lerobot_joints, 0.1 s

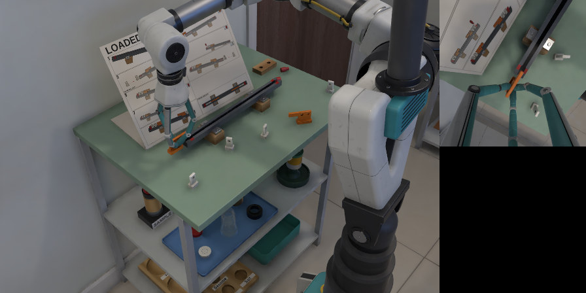R joints 109 12 -103 88 -81 80 79, 519 95 65, 6 0 -100, -100 8 -6, 2, tips 0 -11 199, 4 4 199, -5 4 199. Torso joints 256. Camera -194 716 864, 50 -56 -66, -77 -64 -4
{"j1.pos": 108.8, "j2.pos": 11.7, "j3.pos": -102.9, "j4.pos": 87.8, "j5.pos": -81.3, "j6.pos": 79.6, "j7.pos": 78.8, "grip.pos": 1, "thumb_x.pos": 0.0, "thumb_y.pos": -11.1, "thumb_z.pos": 199.4, "index_x.pos": 4.1, "index_y.pos": 3.6, "index_z.pos": 198.9, "middle_x.pos": -4.8, "middle_y.pos": 3.6, "middle_z.pos": 198.6, "t1.pos": 256.0}

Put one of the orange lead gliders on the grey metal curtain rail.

{"j1.pos": 109.1, "j2.pos": 13.2, "j3.pos": -103.1, "j4.pos": 89.9, "j5.pos": -82.1, "j6.pos": 79.3, "j7.pos": 78.4, "grip.pos": 3, "thumb_x.pos": 0.0, "thumb_y.pos": 3.0, "thumb_z.pos": 194.2, "index_x.pos": -11.0, "index_y.pos": -9.1, "index_z.pos": 190.9, "middle_x.pos": 8.3, "middle_y.pos": -6.3, "middle_z.pos": 192.6, "t1.pos": 256.0}
